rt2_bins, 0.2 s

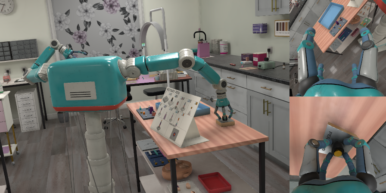R 203 -795 47, 0 -11 -99, 5 -99 10, 44, tips 0 -28 123, 28 0 123, 0 29 123, -28 0 123. L 389 222 434, 9 -76 -64, -96 -23 14, 126, tips 0 73 123, 73 0 123, 0 -73 123, -73 0 123. Base. Camera -1762 -783 658, 95 24 -22, 22 -97 -9

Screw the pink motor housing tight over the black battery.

0 128 128 129 128 128 126 166 128 128 128 128 128 128 128 128 128 128 128 128 128 128 128 128 128 128 0 128 128 128 128 128 128 128 128 128 128 128 128 128 128 128
